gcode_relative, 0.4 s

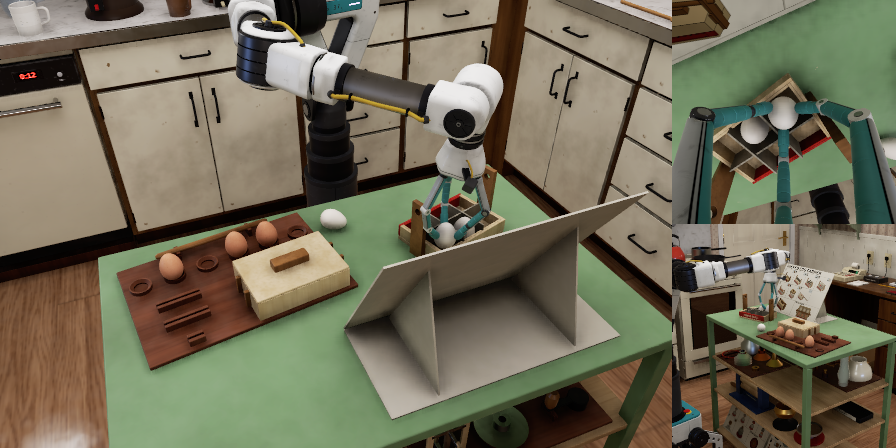R 654 -67 62, -9 -2 -100, -83 -55 9, 31, tips 0 -23 199, 19 11 199, -19 10 199. Base. Camera 1343 -627 737, -72 34 -60, 45 89 -3

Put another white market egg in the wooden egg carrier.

G91 G1 X0.3 Y-0.2 Z-6.8 A0.0 B0.0 C0.0 S16.3
